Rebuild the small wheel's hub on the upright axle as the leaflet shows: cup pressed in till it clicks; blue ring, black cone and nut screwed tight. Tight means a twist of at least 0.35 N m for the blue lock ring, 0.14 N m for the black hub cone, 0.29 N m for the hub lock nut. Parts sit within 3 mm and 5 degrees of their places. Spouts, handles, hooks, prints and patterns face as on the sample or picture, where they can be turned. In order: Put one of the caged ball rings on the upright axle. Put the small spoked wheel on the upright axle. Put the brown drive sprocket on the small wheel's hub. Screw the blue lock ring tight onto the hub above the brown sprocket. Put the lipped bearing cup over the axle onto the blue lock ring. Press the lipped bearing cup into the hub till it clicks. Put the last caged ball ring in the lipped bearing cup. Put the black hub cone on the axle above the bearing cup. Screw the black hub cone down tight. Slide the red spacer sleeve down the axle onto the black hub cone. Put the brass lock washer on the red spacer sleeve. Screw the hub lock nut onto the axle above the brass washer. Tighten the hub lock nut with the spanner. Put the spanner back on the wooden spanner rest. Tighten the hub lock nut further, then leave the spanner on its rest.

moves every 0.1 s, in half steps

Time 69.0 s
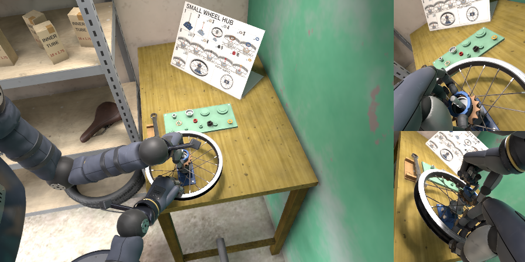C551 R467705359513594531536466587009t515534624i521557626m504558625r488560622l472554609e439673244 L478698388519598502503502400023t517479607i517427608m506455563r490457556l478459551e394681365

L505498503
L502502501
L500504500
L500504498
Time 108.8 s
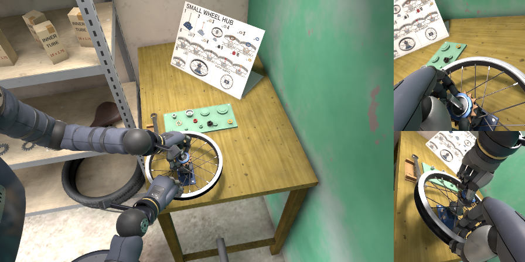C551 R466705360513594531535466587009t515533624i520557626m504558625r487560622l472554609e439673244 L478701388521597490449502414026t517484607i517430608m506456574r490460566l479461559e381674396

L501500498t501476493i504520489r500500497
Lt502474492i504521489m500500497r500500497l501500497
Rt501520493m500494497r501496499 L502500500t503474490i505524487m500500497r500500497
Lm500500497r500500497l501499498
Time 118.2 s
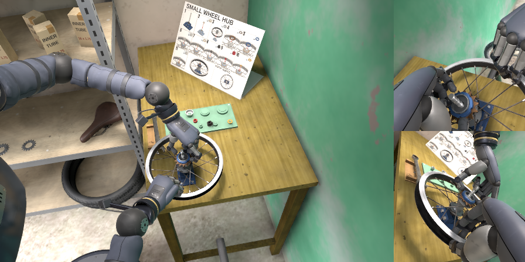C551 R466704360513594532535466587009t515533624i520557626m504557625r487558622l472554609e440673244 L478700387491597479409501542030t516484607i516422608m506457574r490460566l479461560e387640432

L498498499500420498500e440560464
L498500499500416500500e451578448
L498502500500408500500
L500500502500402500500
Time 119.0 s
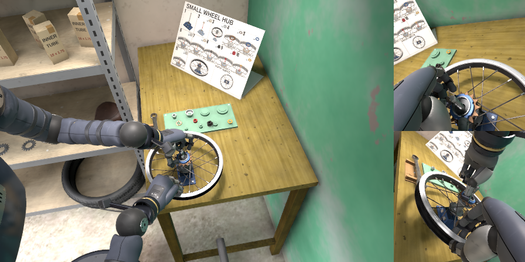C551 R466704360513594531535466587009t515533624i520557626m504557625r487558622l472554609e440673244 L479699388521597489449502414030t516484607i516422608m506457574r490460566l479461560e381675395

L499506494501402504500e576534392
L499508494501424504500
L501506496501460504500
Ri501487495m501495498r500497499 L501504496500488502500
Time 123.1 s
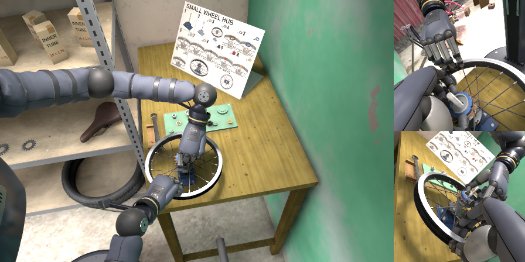C551 R466704359513594532535466587009t515533624i521557626m504557625r487558622l472554609e440673244 L478700387477597502518502598024t517480607i517428609m506455562r490457555l478459551e421644417

L500492502500470500500t499503500i501497500
L499496502500438500500t499504500i501497500e440500534
L499500502500406500500i499495500m500501503r500502502l500501502
L499500504500392500500i499496499m500502507r500501504l500501503
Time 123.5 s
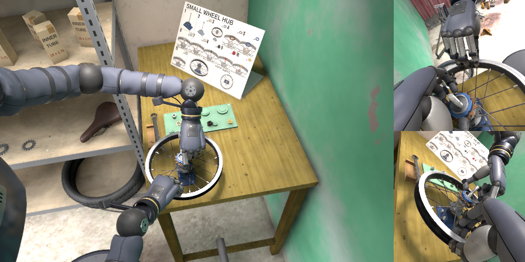C551 R466704360513594532535466587009t515533624i521557626m504557625r487558622l472554609e440673244 L478700387478597492473502596030t516484608i518424609m506455563r490457556l478459551e408644424

L499498504500392500500m500502507r500503505l501502506
L499498502500400498500i499500499m500500507r500501506l501500504
L500500500500410498500m500500505l500500502
Rt500520493 L500500498500418500500r500500504l500500502e441492512
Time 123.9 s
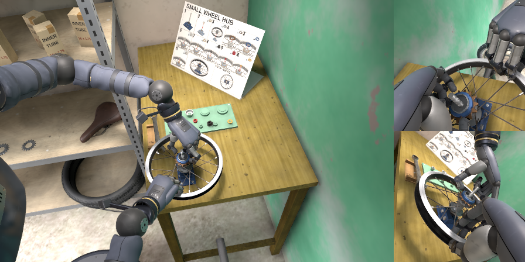C551 R466704360513594532535466587009t515533624i521557626m504557625r487558622l472554609e440673244 L478700387489597480414501552030t516485607i516422608m506457572r490460563l478460556e389640431

L497498497498420500500m500500502e441532485
L498500499498418500500r500500502e442564462
L498502500500414500500l500500501e454576445
L498500500502408500500l500500501
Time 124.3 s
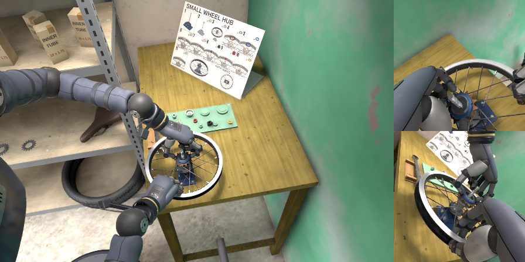C551 R466704360513594532535466587009t515533624i521557626m504557625r487558622l472554609e440673244 L478699387503597477400501492030t516485607i516422608m506457574r490460565l478460558e377651425

L498500500502402500500
L500502500502394501500l501500501
L500502500500390502500
L500502498500388502500
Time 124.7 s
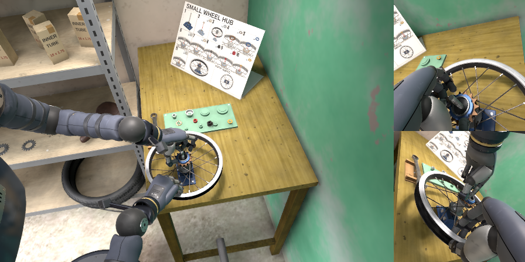C551 R466704360513594532535466587009t515533624i521557626m504557625r487558622l472554609e440673244 L479699388519597486435502424030t516485607i516422608m506457574r490460566l479460559e378671402

L497504495501392504500e573554381
L498506492501406504500
L501508494501430504500
L499506496500464502500
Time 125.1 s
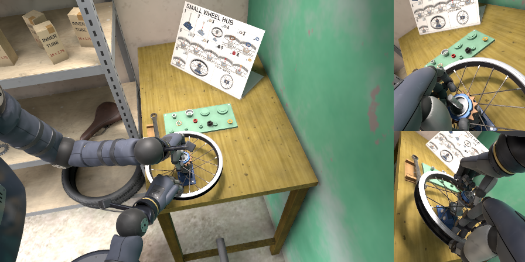C551 R466704360513594532535466587009t515533624i521557626m504557625r487558622l472554609e440673244 L478700388523597501498501400030t516485607i516422608m506457574r490460566l479460559e392679380

hold
L500500498500500502500t500500499
hold
Lt500496499i501505500
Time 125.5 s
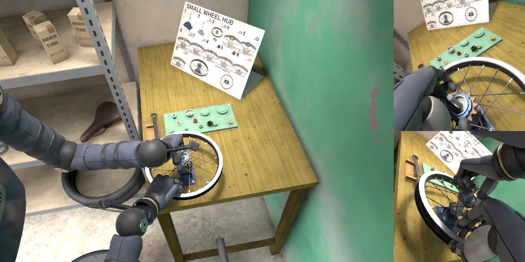C551 R466704360513594532535466587009t515533624i521557626m504557625r487558622l472554609e440673244 L478700387523597502502502400030t516484607i516422608m506457574r490460566l479460559e393679378

Lt500495499
L500500500500506500500t500495500i500505500
L499500502500518500500t500501500i500505500
L499500502500538500500t500501500i500501500
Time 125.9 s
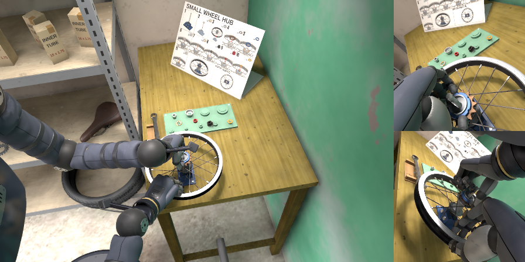C551 R466704360513594532535466587009t515533624i521557626m504557625r487558622l472554609e440673244 L479700387523597501496502400024t517482607i517428608m506457574r490460566l479460559e392679380

L501502504500572500500t500492498i501507497m500500499r500500499l500500499e443480581
L503502503500600500500t501481495i503515493m500500497r500500497l500500497
L500500502498610500500t502473491i504522489
L500498502498598499500m500500497r500500497l500500498e449430618
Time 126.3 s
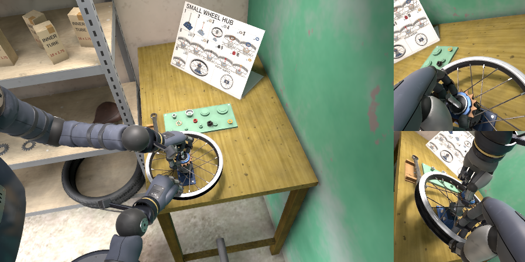C551 R466704360513594532535466587009t516533624i521557626m504557625r487558622l472554609e440673244 L479701387517598487435501424023t521481607i517429607m506457572r490460563l479460557e379672401

L500498502500570498500t498473489i505523489m500500497r500500497l501500498
R504500499500500500500 L501500498500478502500t493474487i505523488m500500497l501499498
Li502524488m500500497r500500497l500499498
R505500497
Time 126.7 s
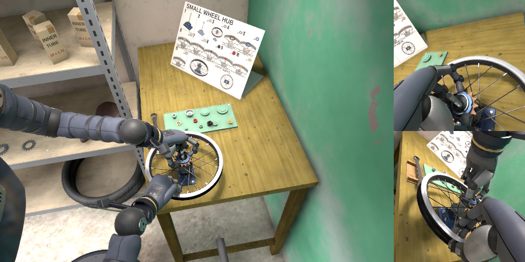C551 R465704360513594532535466587009t516534624i521557626m504557625r487557622l472554609e439673244 L478700387516598485430500428021t520480608i528431607m506457568r491460560l479460554e378670403

Lt498474487i493520489m500500497r499500497l500500498
L497504507500502500500i498522488m500500497l500499498
L497504507500504500500
L497504507500512502500t501475487i500523487m500499498r500499499l500499498
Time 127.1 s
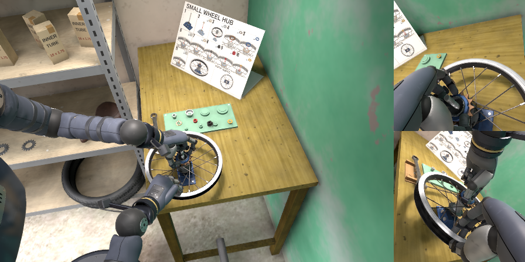C551 R466704360513594532535466587009t515534624i521557626m504558625r487558622l472554609e440673244 L479700386517597485429501430021t519479609i517429607m506457565r490460557l478459552e379670404

L496504507500520502500
L497504507500524500500
L501502506500524500500t500475488i491517491m500499499r500498499
L502502508500524500500
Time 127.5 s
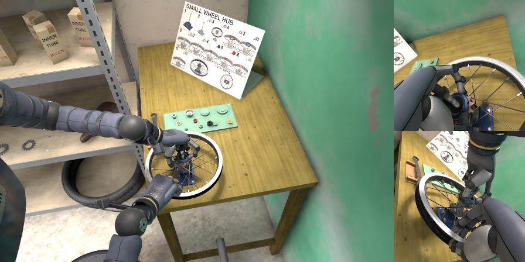C551 R466704360513594532535465587009t516534624i521557626m504558625r487558622l472554609e439673244 L479700386514597482418501442018t519478608i530434606m506455563r490458557l478458551e377666409

L500502510500524500500
L497504513500522502500t501476487i495519489
L497504513500516502500
hold
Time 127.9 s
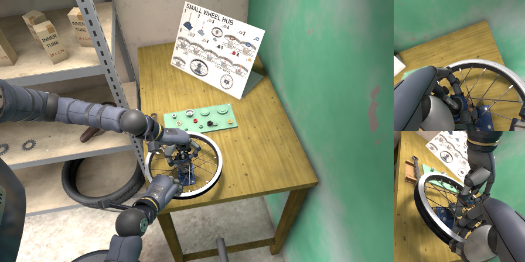C551 R466704360513594532535465587009t515534624i521557626m504558625r487558622l472554609e440673244 L479700385511597480410502457018t522476608i523432607m506455563r490457556l478458551e376662414

L497504513
hold
hold
L499500502500500500500
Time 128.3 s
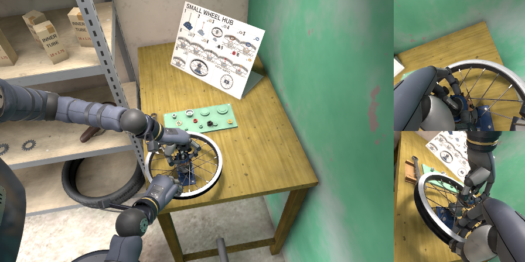C551 R466704360513594532535465587009t515534624i521557626m504558625r487558622l472554609e440673244 L479700385512597480410502457018t523476608i523432607m506455563r490457556l478458551e376662414

hold
hold
hold
L500500500500500500500
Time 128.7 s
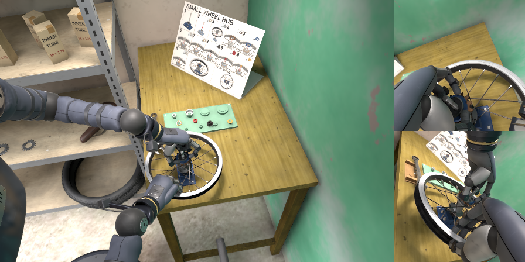C551 R466704360513594532535466587009t515534624i521557626m504558625r487558622l472554609e440673244 L479700385512597479409502458017t523476608i522432608m506455562r490457556l478458551e375662414

hold
hold
hold
Lt498481489i499519490
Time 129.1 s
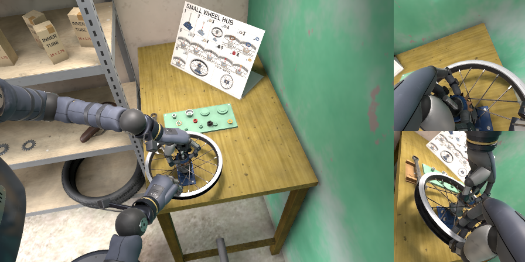C551 R466704360513594532535466587009t515534624i521557626m504558625r487558622l472554609e440673244 L479700385513597479409503458017t523476608i522432608m506455562r490457556l478458551e375662414

Lt499491497i499508497
Lt500501500i501500500
Lt499502500i501498500
Lt499504500i501497500
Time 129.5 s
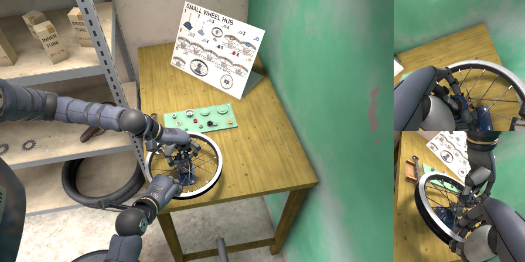C551 R466704360513594532535466587009t515534624i521557626m504558625r487558622l472554609e440673244 L479700385513597479409503458019t524477608i522431608m506455563r490457556l478458551e375662414

Lt499505500i500495500
Lt496509501i498492501m500502503r500500503l500501503
Lt494507499i496493500m500501505r500501504
Lt495503499i496496500m500501510r500502507l501502506
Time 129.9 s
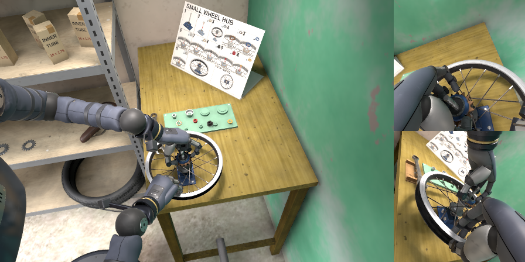C551 R466704360513594532535466587009t515534624i521557626m504558625r487558622l472554609e439673244 L479700385513597479409503458031t520485608i520423608m506456565r490458559l478459553e375662414

Li497499499m500499509l500501503
Lt498499500i497500500m500500507r500499503l500500503
Lm500499508r500500502l500500502
Lm500499508r500500502
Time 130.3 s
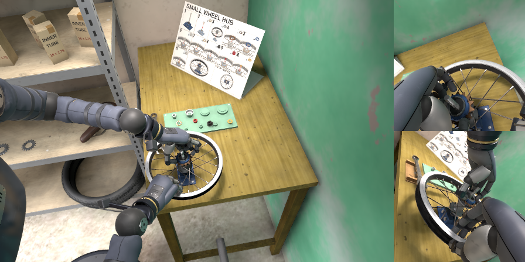C551 R466704360513594532535466587009t515534624i521557626m504558625r487558622l472554609e439673244 L479700386513597479409503458031t516485607i516422608m506456575r490458564l478460557e375662414

hold
Lm500500503r500501501l500500501
Lm500501502r500501501
L499502502503500503500m500502501
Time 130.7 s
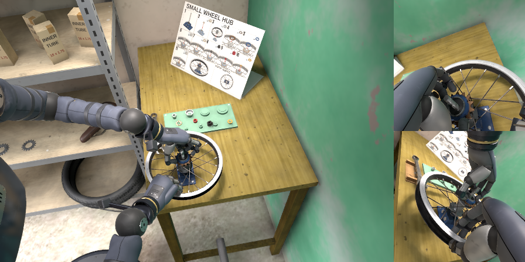C551 R466704360513594532535466587009t515534624i521557626m504558625r487558622l472554609e439673244 L479700386512597479409502458031t516485607i516422608m506456580r490460566l478460559e375662414

L494504510506498507500m500502500l501501501
L494504510506498507500m500501499
Lm500500495
hold
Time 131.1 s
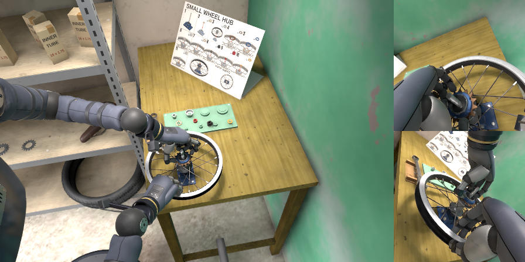C551 R466704360513594532535466587009t515534624i521557626m504558625r487558622l472554609e439673244 L478701387509598482410500457030t516484607i516422608m506457577r490460566l479461560e376662414

Lm500499496
Lt500498499i500502500
Lt500496499i500504500
L500500500500502500500t501495499i501505500
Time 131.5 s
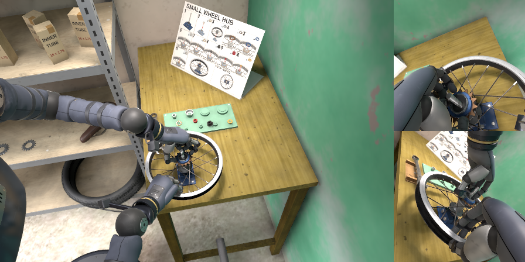C551 R466704360513594532535466587009t515534624i521557626m504558625r487558622l472554609e439673244 L478701387509598482410500457026t516482607i516425608m506456575r490460566l479461560e376662414

L500500500500510500500t501495500i501505500
L502500501500520500500t500501500i500501500
L502502500498548500500t500494498i501508497m500500498r500500499l500500499
L501502498497578503500t500483495i503517493m500500497r500500497l500500498
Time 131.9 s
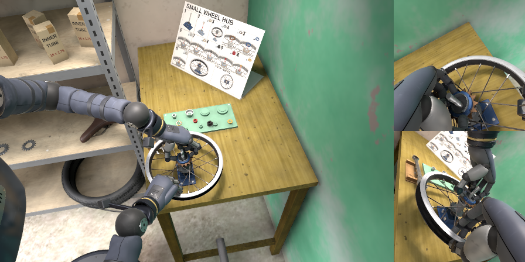C551 R466704360513594532535466587009t516534624i521557626m504557625r487557622l472554609e439673244 L478701387503598480401499484023t517480606i517427607m506456574r490460566l479461559e377657420

L502500500497588503500t502475491i505524488m500500497l501500497
L502500500496586501500m500500497r500500497
L501500498496586501500t498474489i504525488m500500497r500500497l501499497
R503500497500500500500 L499500496500486500500t492474488m500500497r500500497e493506496
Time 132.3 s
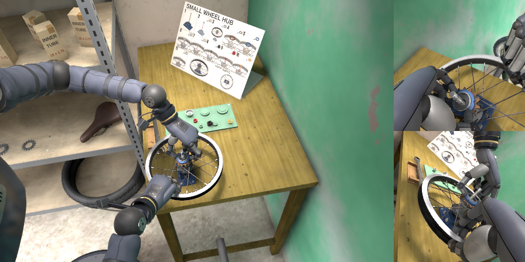C551 R465704360512594532535466587009t517533624i521557626m504557625r487556621l472554609e439673244 L479701388490598480407498538021t528478608i516428607m506456570r490460562l479460555e386645429

Lt489475487m500500497r500500497l500500498
Lm500500497r500500497l500500498
Rt498519493i500486494m500496498r500498499
Li505526486m500500497r500499498l500499498
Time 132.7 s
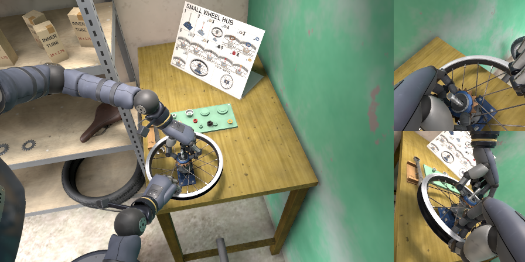C551 R465704360513594532535466587009t516534624i522557626m504557625r487557621l472554609e439673244 L478701387495598479401498517022t521479608i517428608m506456566r491460559l479460553e382646428

hold
R501502498 L502502501502504500500
L502502500502514500500t495474487m500499498r499499499l500499499
L502500500500524500500
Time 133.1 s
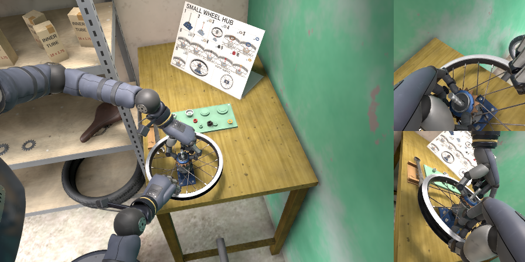C551 R464704360512594532535466587009t517534624i523558626m504557625r487556621l472554609e439673244 L478701388494598480402498522022t523479608i519428608m506455563r490459557l479459552e383646428

L501500498500528500500
L501502498500528500500t492474486r500499499
L499502496500528500500
L499500496500530500500
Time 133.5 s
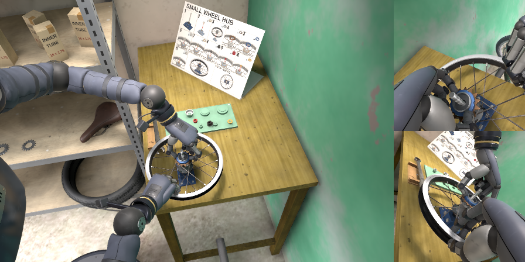C551 R464704360512594532535466587009t518534624i523558626m504557625r487556621l472554609e439673244 L479701388491598482407498538022t527478608i517428608m506455563r490458556l478459551e385645429

L499502496500528500500
Rt496520493r500501500 L499502494500524502500
L499502494500518502500t486474485r500499499
L496502493
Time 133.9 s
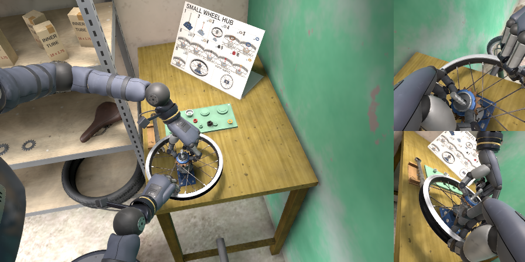C551 R464704360512594532535466587008t518534624i523558626m504557625r487557621l472554609e439673244 L479701388489598483412498547022t529478608i517428608m506455563r490458556l478459551e388645428

Rt495519492
hold
L501500498500500500500
hold
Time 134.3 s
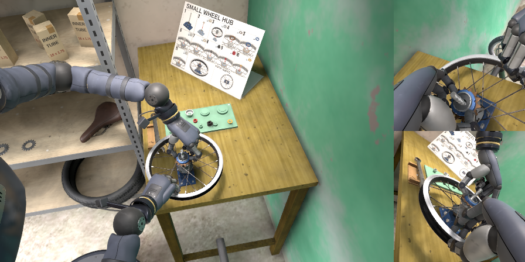C551 R464704360512594532535466587008t518534624i523558626m504557625r487557621l472554609e439673244 L479701388489598482410498544022t529478608i517428608m506455563r490457556l478459551e387645429

Rt494519493i497485494
hold
Lt489475488i504523489
Lt494490496i502510497
Lt500501500i501500500
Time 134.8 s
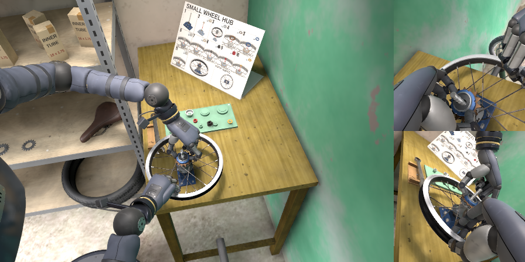C551 R464704360512594532535466587008t517534624i521558626m504557625r487558621l472554609e439673244 L479700388489598482410498544022t529478609i517428608m506455563r490457556l478459551e387645429

Lt499502500i500498500
Lt499503500i500496500
Lt499504500i500495500
Lt495507500i499495500m500501504r500501504l500500502
